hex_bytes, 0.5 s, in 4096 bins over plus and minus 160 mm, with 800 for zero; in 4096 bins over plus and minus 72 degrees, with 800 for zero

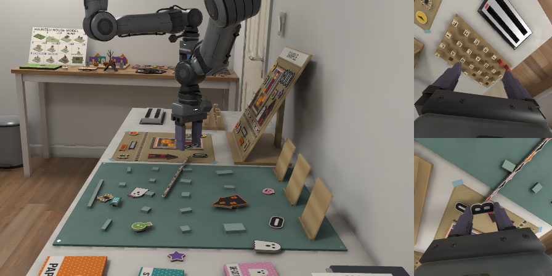R -39 362 1144, 0 100 1, -73 0 -69, 49. L -60 222 1647, 0 100 0, -53 0 85, 94. Base. Camera 1214, 1 29 96, 100 -4 0

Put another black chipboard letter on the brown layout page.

61045C955809805B978D5800800800800800800000800800800
